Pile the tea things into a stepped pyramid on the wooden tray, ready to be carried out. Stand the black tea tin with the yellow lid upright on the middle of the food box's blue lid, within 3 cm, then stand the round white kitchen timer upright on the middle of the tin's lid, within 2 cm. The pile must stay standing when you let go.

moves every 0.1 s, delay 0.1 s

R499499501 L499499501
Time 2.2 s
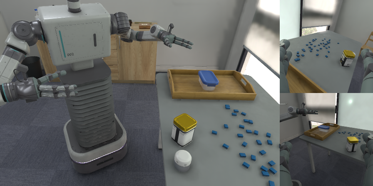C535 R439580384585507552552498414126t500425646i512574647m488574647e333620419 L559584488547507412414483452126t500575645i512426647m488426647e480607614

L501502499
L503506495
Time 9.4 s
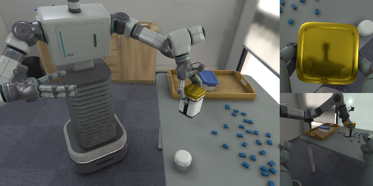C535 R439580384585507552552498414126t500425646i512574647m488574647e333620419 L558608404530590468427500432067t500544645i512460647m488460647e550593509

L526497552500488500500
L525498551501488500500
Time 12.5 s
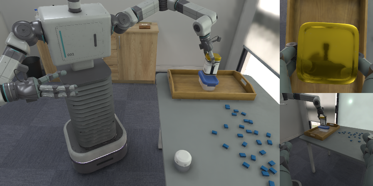C535 R439580384585507552552498414126t500425646i512574647m488574647e333620419 L613614503543590498495501400067t500544645i512460647m488460647e542541584

L498507500
L498511501
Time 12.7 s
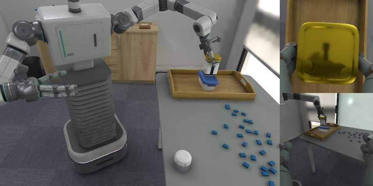C535 R439580384585507551552498414126t500425646i512574647m488574647e333620419 L613615503543590498495501400067t500544645i512460647m488460647e542541584

L498511501
L498509501
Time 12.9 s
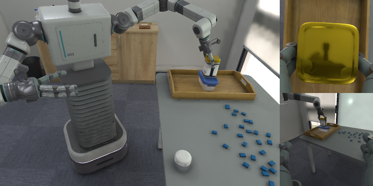C535 R439580384585507552552498414126t500425646i512574647m488574647e333620419 L613618503543590498495501400067t500544645i512460647m488460647e542542584

L499505500
L499501500
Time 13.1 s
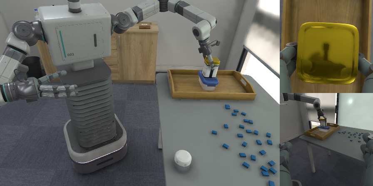C535 R439580384585507552552498414126t500425646i512574647m488574647e333620419 L613620503543590498495501400067t500544645i512460647m488460647e543542584

hold
hold
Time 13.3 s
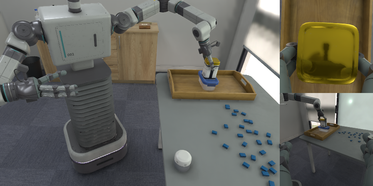C535 R439580384585507552552498414126t500425646i512574647m488574647e333620419 L613621503543590498495501400067t500544645i512460647m488460647e543542583

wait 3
L498497502
hold
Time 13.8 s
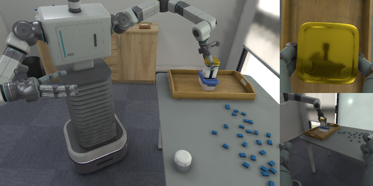C535 R439580384585507552552498414126t500425646i512574647m488574647e333620419 L613621503543590498495501400067t500544645i512460647m488460647e543542583

hold
L499497500
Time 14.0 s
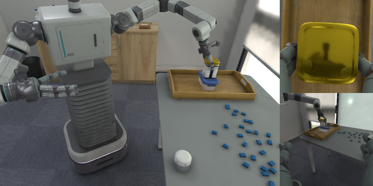C535 R439580384585507552552498414126t500425646i512574647m488574647e333620419 L613621503543590498495501400067t500544645i512460647m488460647e543542584

hold
L499498500t500486499i500512499m500512499
Lt500499500i500501500m500501500
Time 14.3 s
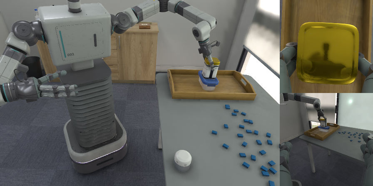C535 R439580384585507552552498414126t500425646i512574647m488574647e333620419 L614621503543590498495501400067t500544645i512460647m488460647e543542583

L498498501t500501500i500499500m500499500
Lt500501500i500498500m500498500
Lt500502500i500498500m500498500
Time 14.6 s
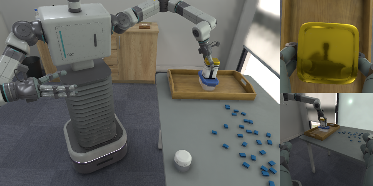C535 R439580384585507552552498414126t500425646i512574647m488574647e333620419 L613621503543590498495501400071t500546645i512458647m488458647e543542583

Lt500502500i500497500m500497500
Lt500508500i500491500m500491500
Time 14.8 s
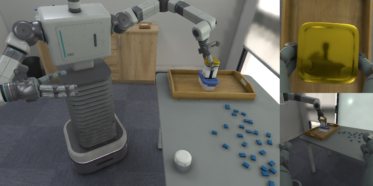C535 R439580384585507552552498414126t500425646i512574647m488574647e333620419 L613621503543590498495501400073t500547645i512457647m488457647e543542583

Lt500516500i500486500m500486500
Lt500517500i500482500m500482500
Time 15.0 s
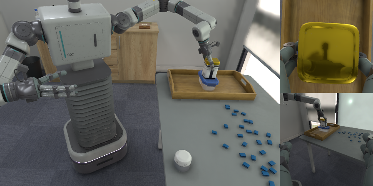C535 R439580384585507552552498414126t500425646i512574647m488574647e333620419 L613621503543590498495501400081t500551646i512453647m488453647e543542583

L497493500t500517499i500482499m500482499
L495485500t500515500i500482499m500482499
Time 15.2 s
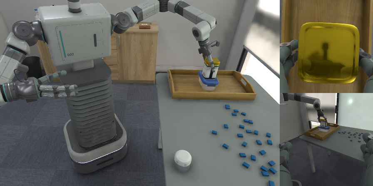C535 R439580384585507552552498414126t500425646i512574647m488574647e333620419 L613621503543590498495501400104t500563646i512442647m488442647e543542583

L491472501t500509500i500487499m500487499
L487461500
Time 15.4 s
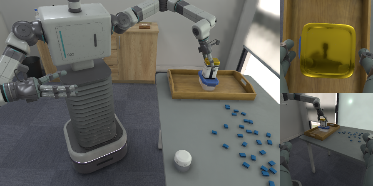C535 R439580384585507552552498414126t500425646i512574647m488574647e333620419 L612618503543590498495501400125t500573646i512430647m488430647e542541584

L482451496499503499500t500501500
L478449489499507499500e491492507
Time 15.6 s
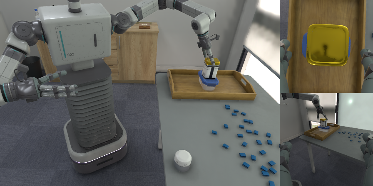C535 R439580384585507552552498414126t500425646i512574647m488574647e333620419 L610609503543590498495500400126t500574646i512426646m488426646e540538585

L475457478499512498500e497500504
L474468467499516498500
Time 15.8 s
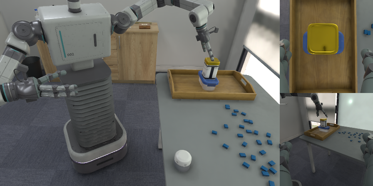C535 R439580384585507552552498414126t500425646i512574647m488574647e333620419 L605599500544590494488500401126t500575646i512426646m488426646e538536587

L475482460498519498500
L477490459498520498500
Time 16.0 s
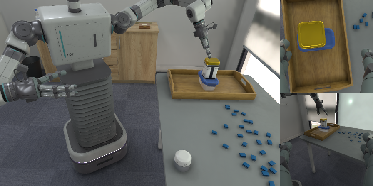C535 R439580384585507552552498414126t500425646i512574647m488574647e333620419 L599593493545589488476499403126t500575646i512426646m488426646e538537588

L479496461498520498500
L481499462498520498500
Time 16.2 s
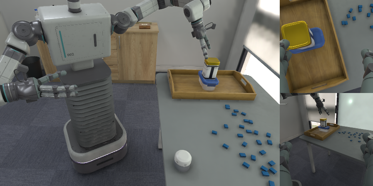C535 R439580384585507552552498414126t500425646i512574647m488574647e333620419 L595592484543588481462498407126t500575646i512426646m488426646e540539586

L482501463497520498500
L482502463497520498500
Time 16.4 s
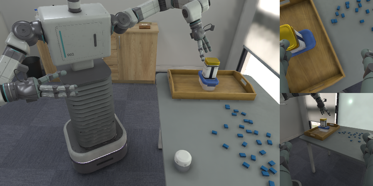C535 R439580384585507552552498414126t500425646i512574647m488574647e333620419 L591592476541587473449498414126t500575646i512426646m488426646e543542584

L483502464498520498500
L483503464498520497500
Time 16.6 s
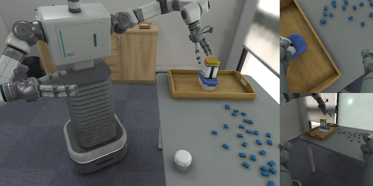C535 R439580384585507552552498414126t500425646i512574647m488574647e333620419 L587593468538586466438497422126t500575646i512426646m488426646e546546581

L483504463497520497500
L483504463497519498500
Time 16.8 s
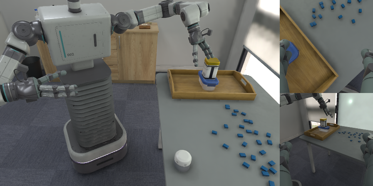C535 R439580384585507551552498414126t500425646i512574647m488574647e333620419 L583594460534585460427497432126t500575646i512426646m488426646e549552578

L483505462498519498500
L482507461498520498500
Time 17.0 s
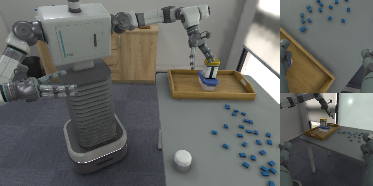C535 R439580384585507551552498414126t500425646i512574647m488574647e333620419 L580595452529584454418497442126t500575646i512426646m488426646e552560573

L480509458498520497500e510551460
L479509455497519497500
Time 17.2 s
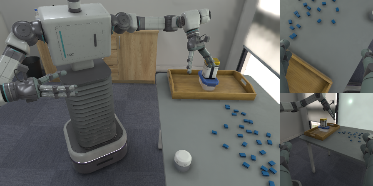C535 R439580384585507552552498414126t500425646i512574647m488574647e333620419 L576597444523583449411497455126t500575646i512426646m488426646e555573566

L477510452498517498500
L477513451498514498500
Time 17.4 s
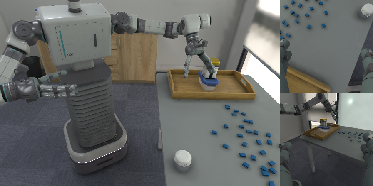C535 R439580384585507552552498414126t500425646i512574647m488574647e333619419 L571600434518581445405499468126t500575646i512426646m488426646e556581557

L476514448499509499500
L477514450
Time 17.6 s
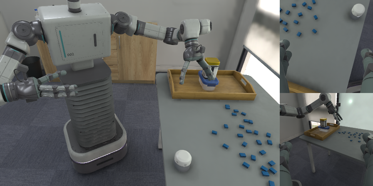C535 R439580384585507551552498414126t500425646i512574647m488574647e333619419 L566603424513581443403499477126t500575646i512426646m488426646e556589547

L476515449
L476516450
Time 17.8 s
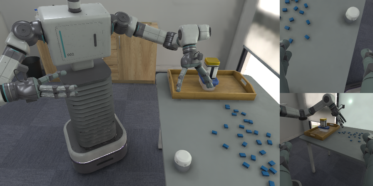C535 R439580384585507551552498414126t500425646i512574647m488574647e333619419 L561606413512581443402499478126t500575646i512426646m488426646e555593536

L476516449
L478516451
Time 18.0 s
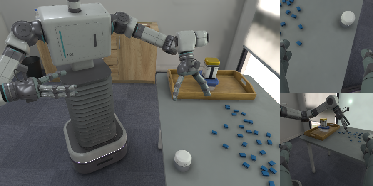C535 R439580384585507552552498414126t500425646i512574647m488574647e333619419 L556610402512581443402499478126t500575646i512426646m488426646e553596526

L478519452
L479521452
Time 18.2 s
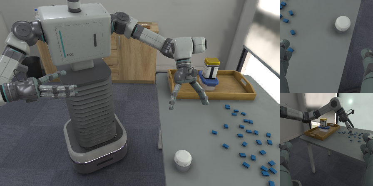C535 R439580384585507552552498414126t500425646i512574647m488574647e333620419 L551614392512581443402499478126t500575646i512426646m488426646e550598516

L481523453
L483525455e476507459
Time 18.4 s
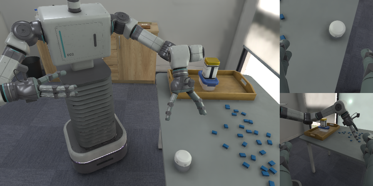C535 R439580384585507552552498414126t500425646i512574647m488574647e333620419 L546619382512581443402499478126t500575646i512426646m488426646e546599507

L487526462
L491525470
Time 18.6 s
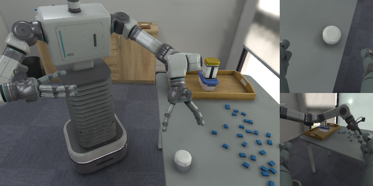C535 R439580384585507552552498414126t500425646i512574647m488574647e333619419 L543624372512581443402499478126t500575646i512426646m488426646e542600499

L497519483
L500514492
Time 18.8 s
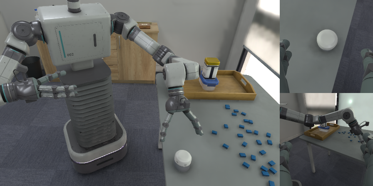C535 R439580384585507552552498414126t500425646i512574647m488574647e333619419 L541630366512581443402499478126t500575646i512426646m488426646e537601494

L501508498
hold
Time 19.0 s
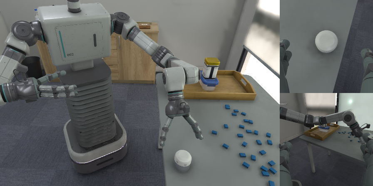C535 R439580384585507552552498414126t500425646i512574647m488574647e333619419 L541632365513581443403499478126t500575646i512426646m488426646e536602492

hold
hold
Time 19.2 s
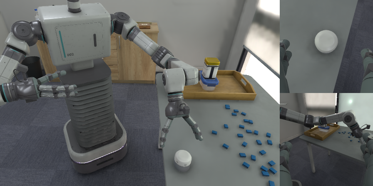C535 R439580384585507551552498414126t500425646i512574647m488574647e333619419 L541633365513581442403499478126t500575646i512426646m488426646e536602492

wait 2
L502498502
hold
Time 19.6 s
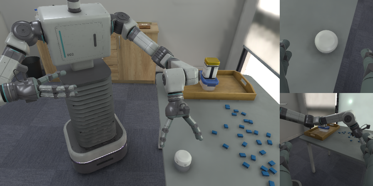C535 R439580384585507552552498414126t500425646i512574647m488574647e333619419 L541633365513581442403499478126t500575646i512426646m488426646e536602492

hold
hold
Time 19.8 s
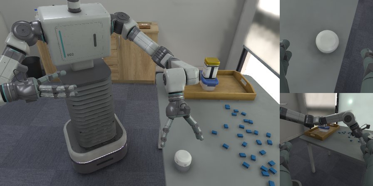C535 R439580384585507552552498414126t500425646i512574647m488574647e333619419 L542633365513581442403499478126t500575646i512426646m488426646e536602492

L500504498t500495500i500506500m500506500
L501511495t500489500i500511500m500511500
L502523491500500499500t500489500i500512500m500512500
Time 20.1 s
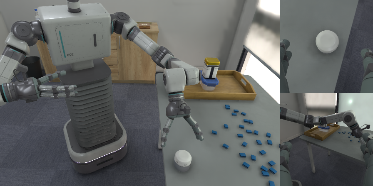C535 R439580384585507552552498414126t500425646i512574647m488574647e333619419 L542633365513581442403499478126t500574646i512427647m488427647e536602492

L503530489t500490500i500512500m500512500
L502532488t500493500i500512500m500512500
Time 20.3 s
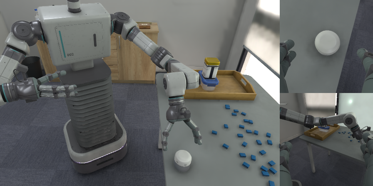C535 R439580384585507552552498414126t500425646i512574647m488574647e333619419 L542638363513581442403500478113t500566646i512436647m488436647e534603490

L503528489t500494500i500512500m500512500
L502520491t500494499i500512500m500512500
